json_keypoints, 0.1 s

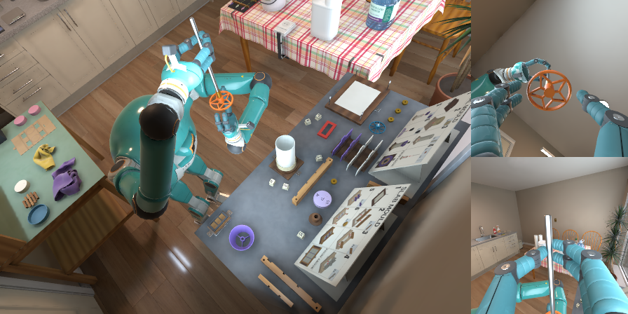R 405 26 789, -15 99 1, 99 15 1, 2, tips 0 -10 144, 12 9 146, -12 9 146. L 405 35 559, 0 0 100, -37 93 0, 86, tips 0 52 146, 12 -51 147, -12 -51 147. Base. Camera 776 -408 1173, -35 39 -85, 90 40 -18
{"right": {"points": [423.4, -92.2, 788.3, 394.2, 24.7, 788.9, 416.3, 28.1, 789.0], "thumb": [0.0, -10.1, 144.4], "index": [11.5, 9.4, 145.8], "middle": [-11.5, 9.4, 145.9]}, "left": {"points": [405.3, 34.9, 438.7, 385.6, 84.2, 558.6, 424.6, -14.2, 558.8], "thumb": [0.0, 51.9, 145.7], "index": [11.5, -51.2, 146.7], "middle": [-11.5, -50.7, 146.6]}, "base": [0.0, 0.0, 0.000]}

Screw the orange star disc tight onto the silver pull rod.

{"right": {"points": [423.5, -92.2, 788.6, 395.5, 24.9, 789.2, 415.2, 28.0, 789.3], "thumb": [0.0, 17.7, 127.8], "index": [11.5, -15.2, 132.2], "middle": [-11.5, -16.5, 131.9]}, "left": {"points": [405.3, 34.8, 443.2, 392.2, 86.4, 563.1, 417.9, -16.4, 563.3], "thumb": [0.0, 51.7, 145.5], "index": [11.5, -51.7, 146.6], "middle": [-11.5, -50.6, 146.6]}, "base": [0.0, -0.1, 0.000]}
